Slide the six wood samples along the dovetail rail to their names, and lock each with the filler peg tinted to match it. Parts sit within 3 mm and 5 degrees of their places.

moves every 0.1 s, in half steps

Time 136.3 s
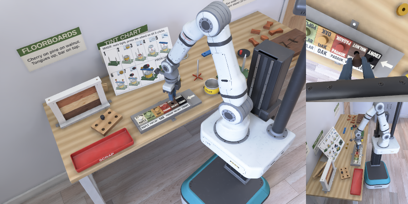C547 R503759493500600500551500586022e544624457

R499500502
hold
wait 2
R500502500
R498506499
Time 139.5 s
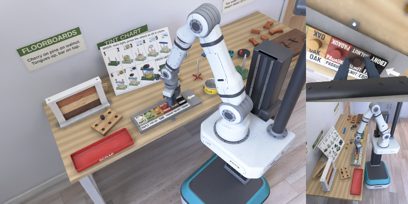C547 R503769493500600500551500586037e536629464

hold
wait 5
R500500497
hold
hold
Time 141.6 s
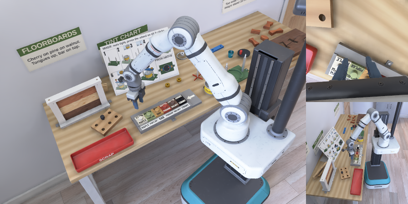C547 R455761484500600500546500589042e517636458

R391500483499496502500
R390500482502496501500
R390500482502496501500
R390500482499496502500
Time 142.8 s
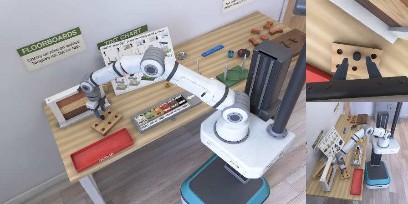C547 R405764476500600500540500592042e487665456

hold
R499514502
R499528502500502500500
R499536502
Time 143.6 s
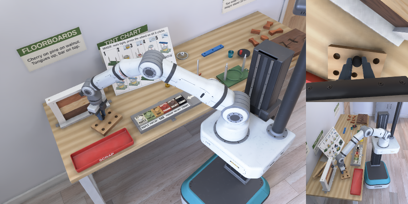C547 R405771477500600500541500591022e485669456

hold
hold
hold
R500474500
R504448501
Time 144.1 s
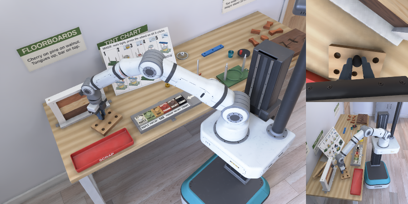C547 R405770477500600500541500591022e485668456

R528428505
R556430511500502500500
R582446517500504500500
R596466520
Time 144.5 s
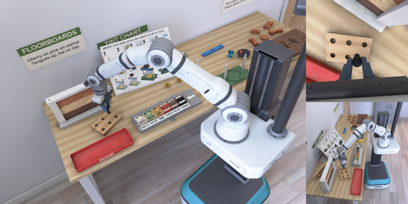C547 R418756479499600500542500591022e495655456

R605482522501504498500
R608488521
R608494521500504500500
R607498523
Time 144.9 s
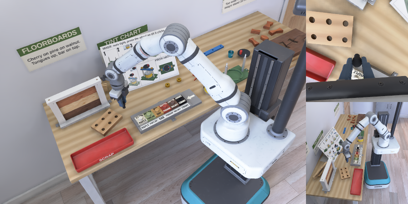C547 R439754484499600500545500590022e509642457

R607500523498504499500
R608500521500504497500
R608500521
R608500521501504498500
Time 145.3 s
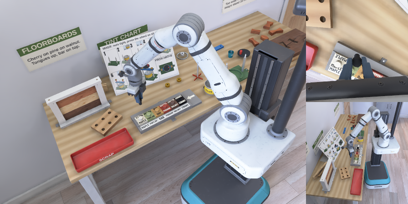C547 R462754488499600500546500589022e522633458

R608498521
R608498521500504500500
R608500521
R608502521501504498500
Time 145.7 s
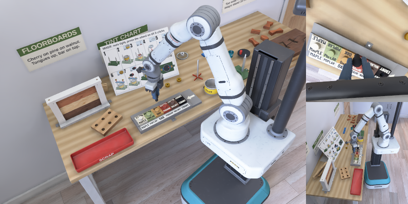C547 R484754493499600500549500587022e535627457

R608502521500504497500
R605502522
R604506520500502500500
R598510519501504498500
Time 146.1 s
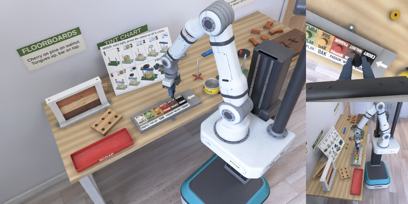C547 R505755497499600500551501586022e546623457

R574520514
R546526511
R520520507
R506508502500500500500
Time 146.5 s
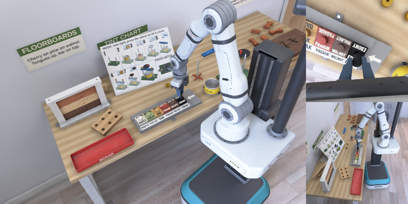C547 R514759499500600500552500586022e549623459

hold
hold
hold
R497504500
R494508501
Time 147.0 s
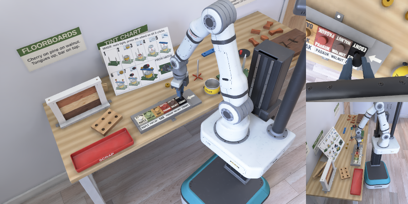C547 R514760499500600500552500586022e548623459

R494512501
R497512500
R500510500
R500510500
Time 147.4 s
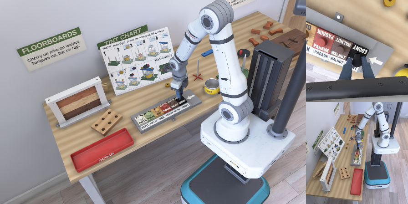C547 R513762499500600500552500586022e546624461

R500510500
R500512500
R500510500
R500510500
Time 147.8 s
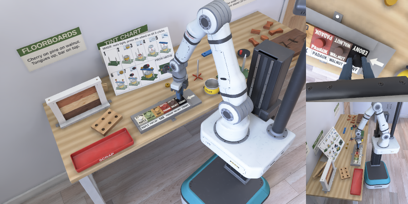C547 R513764499500600500552500586022e545625463

R500510500
R500512500
R500512500
R500510500
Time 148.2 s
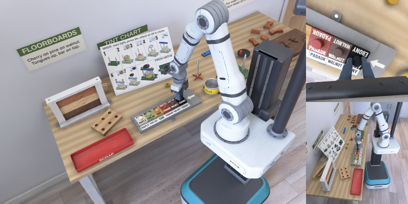C547 R513767499500600500552500586022e543626465

R500510500
R500510500
R500512500
R500512500
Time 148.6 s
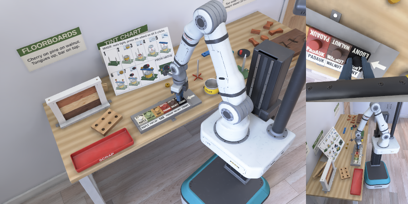C547 R513769499500600500552500586022e542627466

R500508500
R500504500
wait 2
R499502502500500500515
R497500500
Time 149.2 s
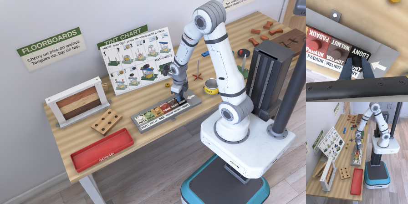C547 R513769499500600500552500586026e541628467

hold
hold
hold
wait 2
R500474500
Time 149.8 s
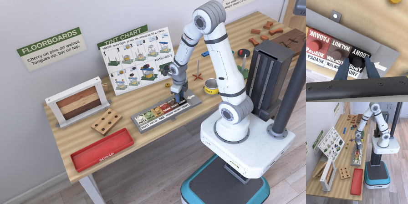C547 R513769499500600500552500586037e541628467

R500446500500500500540
R502420497500500500540
R505408489500500500540
R511406481500500500540
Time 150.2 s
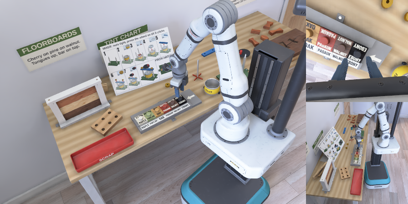C547 R513755498500600500552500586048e551622456

R515412472500500500532
R515428472
R511446478
R508470489
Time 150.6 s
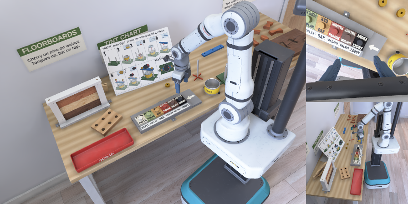C547 R516740493499600500552500586080e563619442

hold
hold
hold
hold
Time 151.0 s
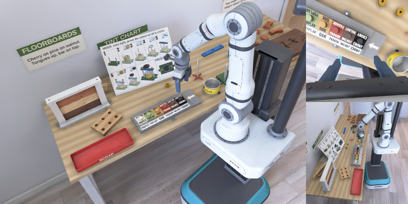C547 R517738493500600500552500586080e564618440

hold
hold
hold
hold
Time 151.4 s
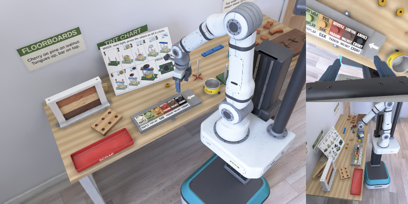C547 R517738493500600500552500586080e564618440

hold
hold
hold
hold
